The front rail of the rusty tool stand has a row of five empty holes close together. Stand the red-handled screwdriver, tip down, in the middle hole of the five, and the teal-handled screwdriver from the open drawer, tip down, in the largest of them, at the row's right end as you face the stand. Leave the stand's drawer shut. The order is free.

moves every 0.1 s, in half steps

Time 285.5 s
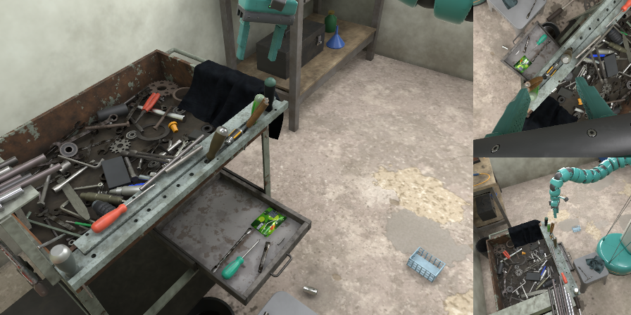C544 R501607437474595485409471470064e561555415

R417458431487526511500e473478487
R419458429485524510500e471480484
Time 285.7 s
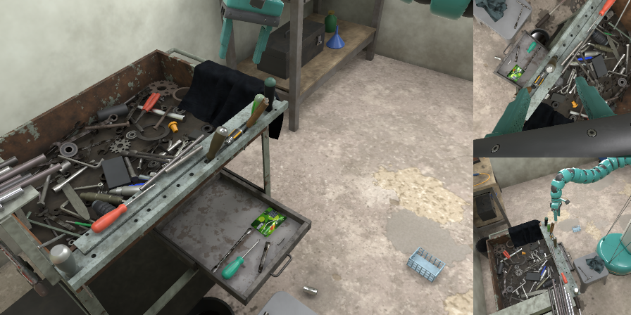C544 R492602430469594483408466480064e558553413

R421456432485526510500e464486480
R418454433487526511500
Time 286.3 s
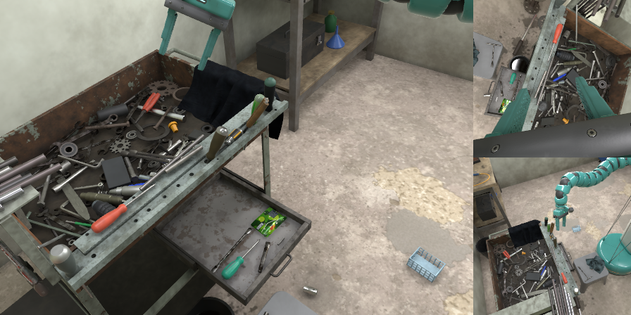C544 R464587407454586479411456515064e545548404

R421454432485526510500
R421454430485526510500
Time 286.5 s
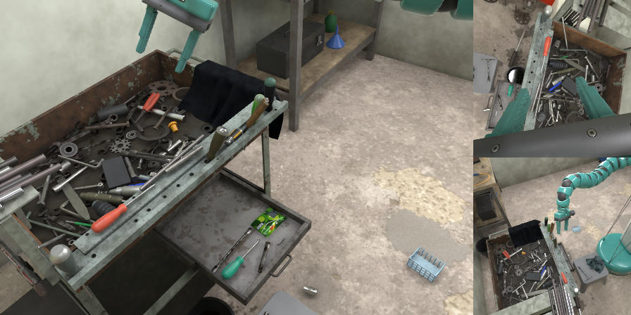C544 R456583400449583478415455526064e541546400

R421452432487526511500
R423456432487526511500e464468466
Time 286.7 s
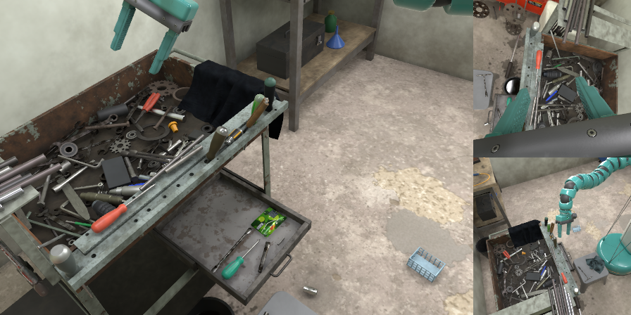C544 R449579394445581479418453534064e537542396

R423454430485526510500
R427452433485526510500
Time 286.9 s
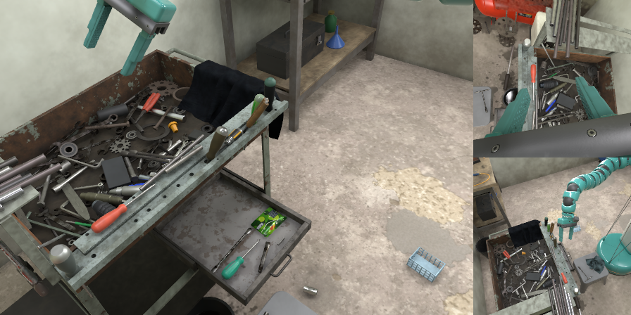C544 R439573386439577480425453546064e533538393

R432458435485524510500
R445464450489520510500
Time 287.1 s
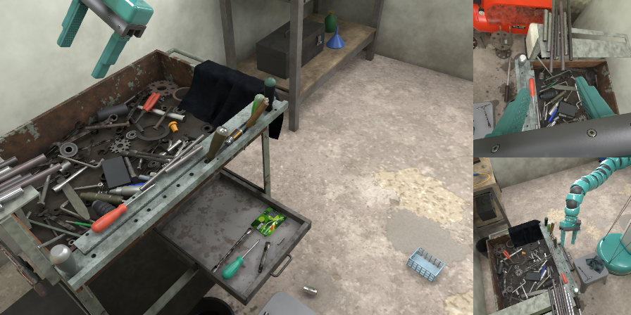C544 R432569379436574481431454555064e529535388

R462474465494514507500
R480486480497506505500
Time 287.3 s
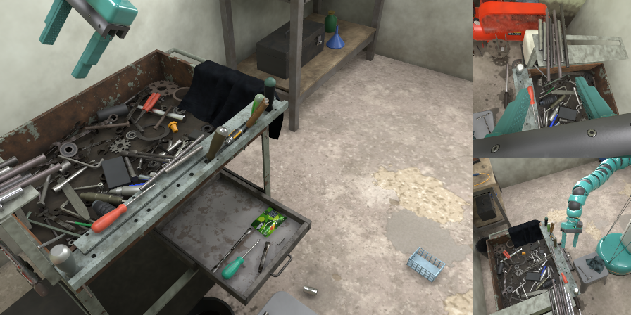C544 R429566376433572482434453559064e526532385

R494496492
hold
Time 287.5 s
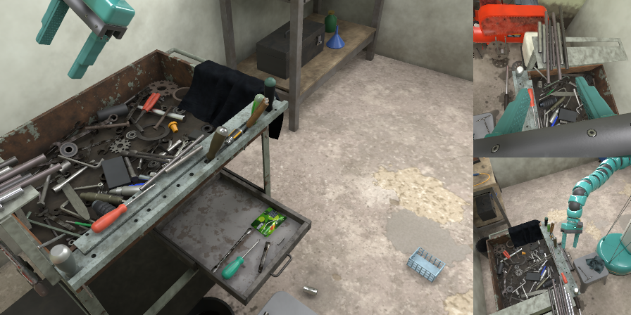C544 R428566376433572482434453559064e526532385

hold
hold
R503500497500502500500
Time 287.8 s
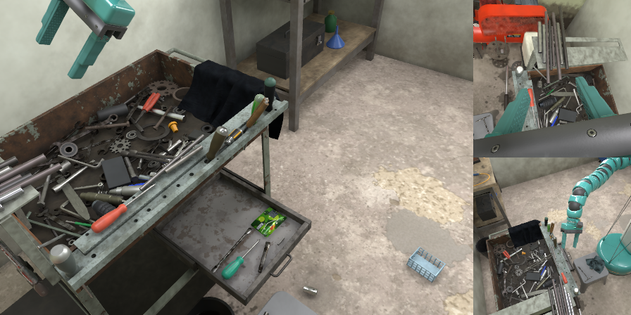C544 R428566376433572482434453559064e526532385

hold
R501504496
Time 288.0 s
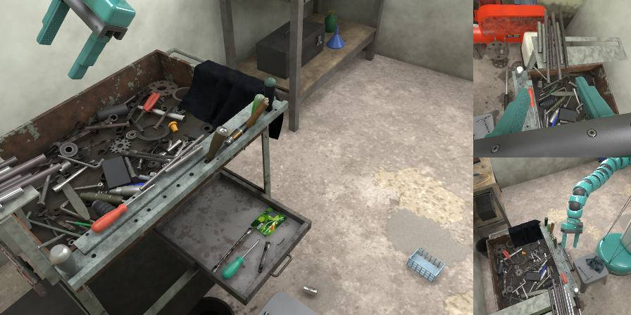C544 R428566376432572482435453560064e526533384

R501510498e499504504
R501520496e498514506
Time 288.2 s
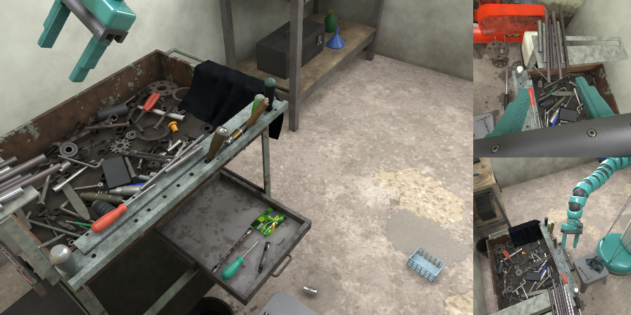C544 R428567376433572482435453560064e526533385

R501526498e499524502
R501532498e499532502
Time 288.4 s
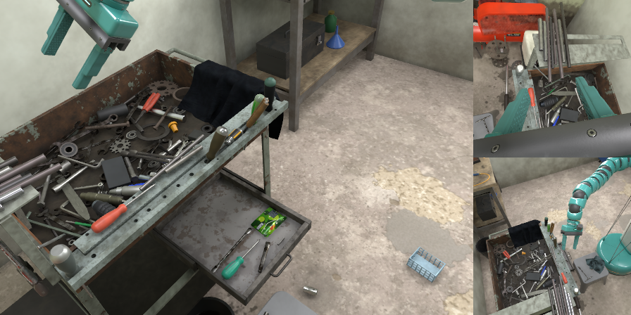C544 R428570376433572482435453560064e526536385

R501540498e499542502
R501544498e498548501
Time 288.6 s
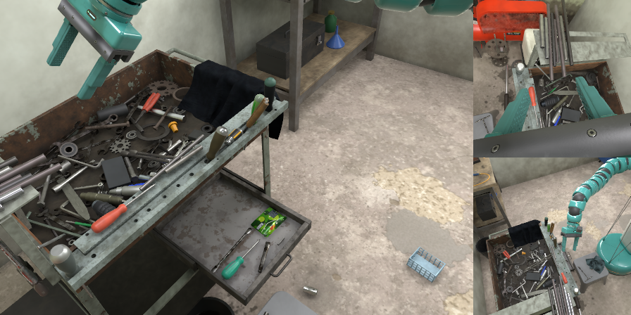C544 R428575376433572482435453560064e526540385

R501548496e498550499
R501542496e500540500
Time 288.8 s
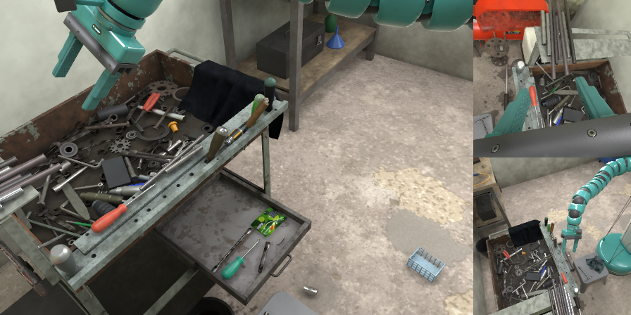C544 R428580376432572482435453560064e526546384

R501542496e499538502
R502544499e499544502
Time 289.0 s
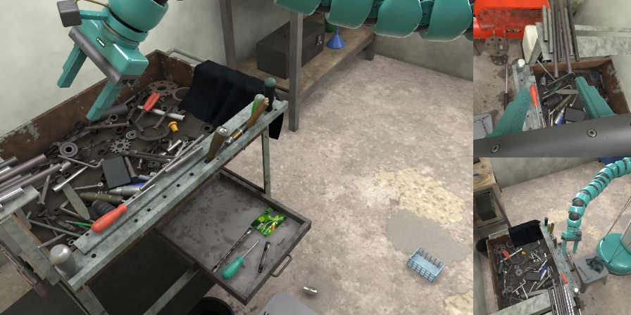C544 R428585376433572482435453560064e526550385

R501540498e498544501
R501538498e498542501
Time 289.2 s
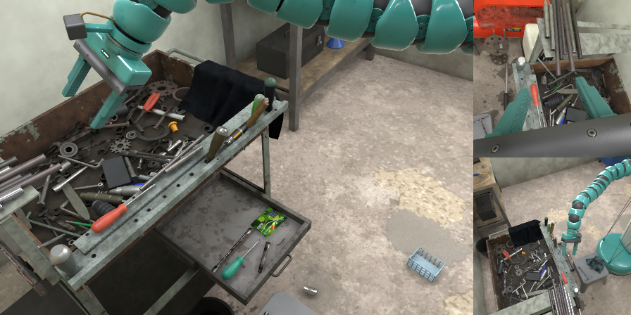C544 R428591376432572482435453560064e526555385

R501544498e498544501
R501540498e498540501
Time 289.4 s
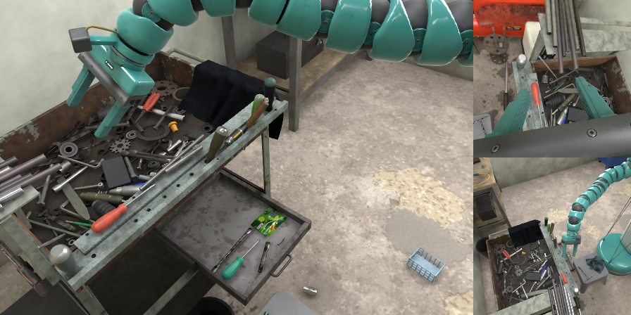C544 R428595376433572482435453560064e526559385

R501532496e498534501
R501532496e498534501
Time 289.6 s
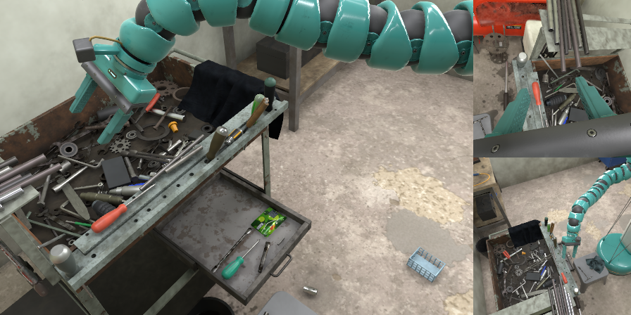C544 R428598376432572482435453560064e526563385

R501536496e499536502
R501542498e498542501
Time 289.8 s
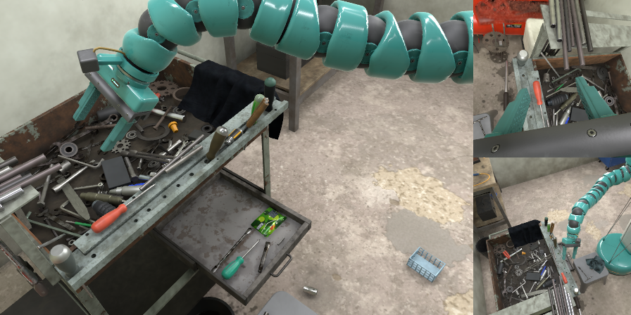C544 R428603376433572482435453560064e526567385

R502538499e499540504
R501536498e498538501
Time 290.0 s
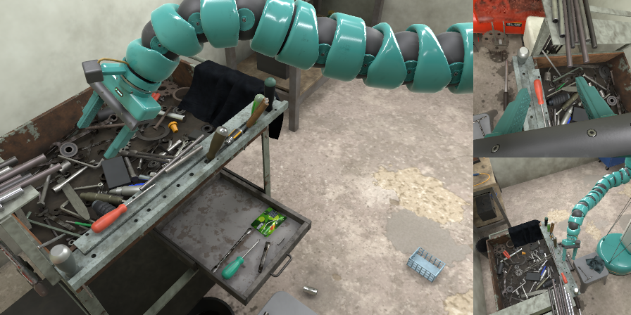C544 R428606376432572482435453560064e526571385

R501534496e498536499
R501538496e500538500
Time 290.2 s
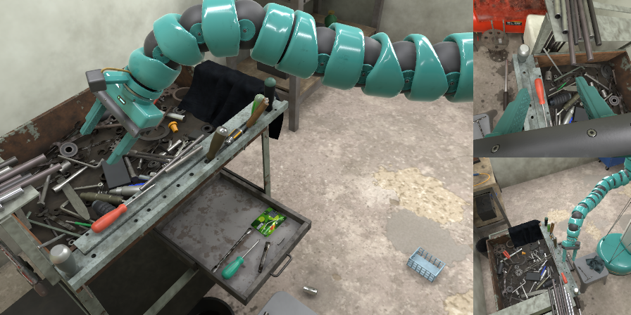C544 R428611376432572482435453560064e526575384

R502542499e499544502
R501544498e498546501
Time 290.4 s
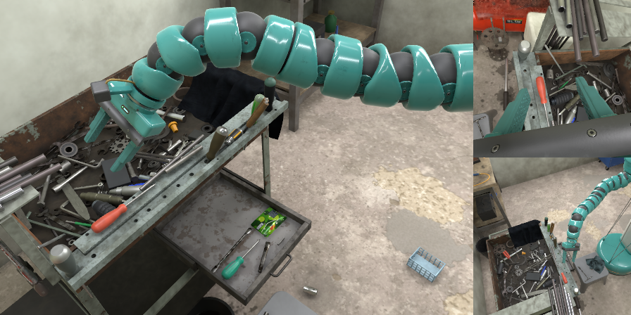C544 R428616376432572482435453560064e526580385

R501544498e498546501
R501540496e500538500
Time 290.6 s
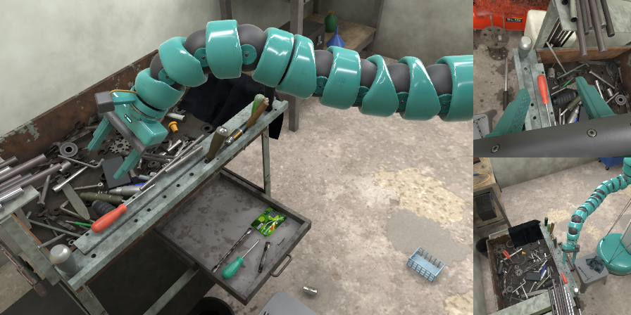C544 R428621376432572482435453560064e526585385

R501542498e499540502
R501544498e498546501
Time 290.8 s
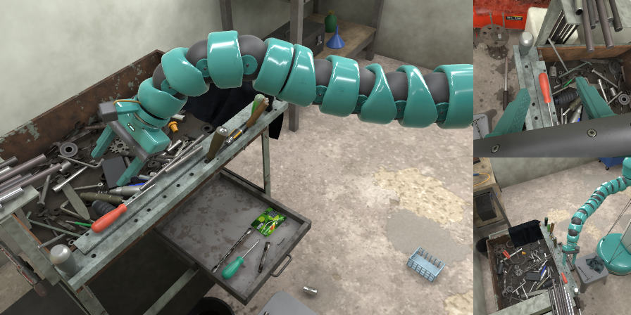C544 R428626376433572482435453560064e526589385

R501544498e498548501
R501542496e498546501
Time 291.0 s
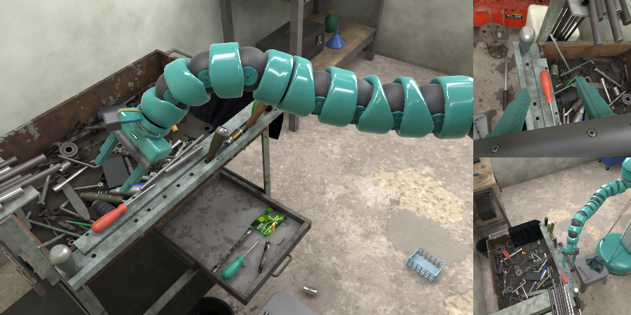C544 R428629376433572482435453560064e526594385

R501540498e498542501
R501542498e499540502
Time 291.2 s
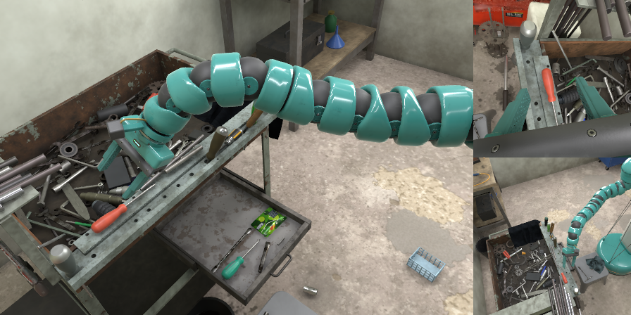C544 R428635376432572482435453560064e526599385

R501546498e499544502
R502542499e500546500
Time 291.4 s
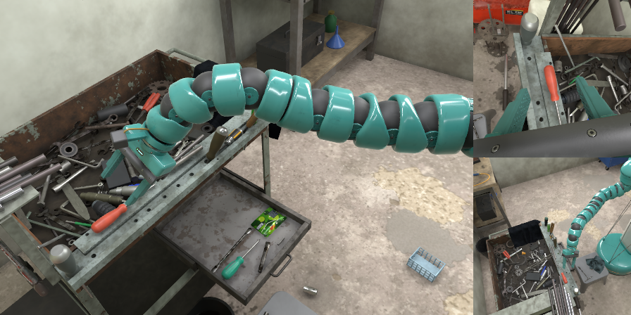C544 R428640376433572482435453560064e526604385

R501534498e498540501
R501526498e498530501
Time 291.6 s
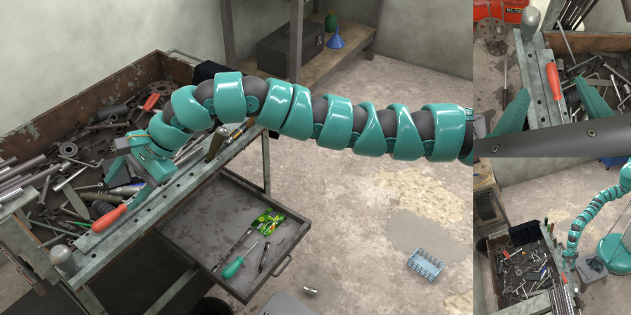C544 R428644376433572482435453560064e526608385

R501518496e498522501
R501510496
